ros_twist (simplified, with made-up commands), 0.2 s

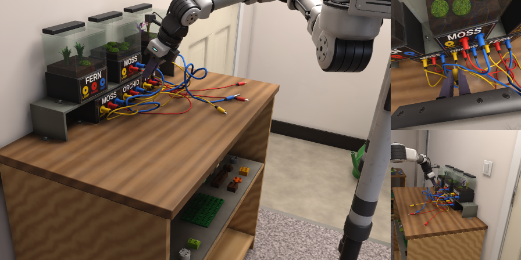R 765 9 128, 50 0 -87, 0 -100 0, 12. Camera 166 1032 525, 35 -83 -44, -91 -42 5

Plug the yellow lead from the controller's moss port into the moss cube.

twist: {linear: {x: 0.033, y: -0.002, z: -0.005}, angular: {x: 0.00, y: 0.00, z: 0.00}}
gripper: {position: 0.000}
